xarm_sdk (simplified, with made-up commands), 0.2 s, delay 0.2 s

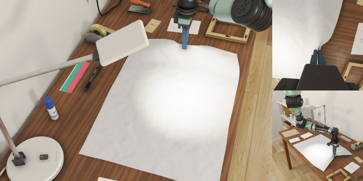R 251 -253 784, 3 2 -100, -70 -72 -4, 2. Camera 738 526 1593, -22 -62 -75, -90 42 -8
arm.set_servo_cartesian([250.7, -253.3, 783.7, -177.7, -0.4, -44.2])
arm.set_gripper_position(25)

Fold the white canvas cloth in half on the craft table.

arm.set_servo_cartesian([293.2, -208.4, 859.3, -174.8, -0.2, -44.3])
arm.set_gripper_position(11)
